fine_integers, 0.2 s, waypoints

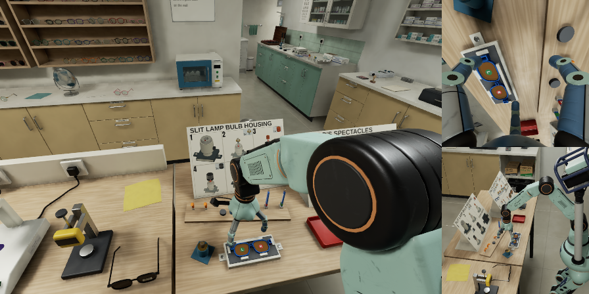R 473 178 61, 1 -1 -100, 87 -50 1, 123, tips 0 -69 147, 61 35 147, -61 35 147. Base. Camera 60 217 659, 83 6 -56, 8 -100 0
47350,17822,6083,27125,15663,28,12337,0,-6900,14681,6061,3503,14702,-6057,3520,14708,0,0,0

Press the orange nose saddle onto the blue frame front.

48941,18038,6684,25197,18478,-15,10814,0,-6400,14681,5160,3003,14702,-5157,3020,14708,-61,-9,1
